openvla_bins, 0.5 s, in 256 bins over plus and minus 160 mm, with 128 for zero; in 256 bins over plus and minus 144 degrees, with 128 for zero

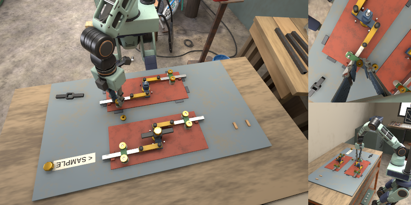R -156 -13 648, -2 52 85, 87 43 -24, 24. Base. Camera 615, 2 -52 -85

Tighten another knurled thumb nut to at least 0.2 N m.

127 127 128 129 112 102 71 128 128 128
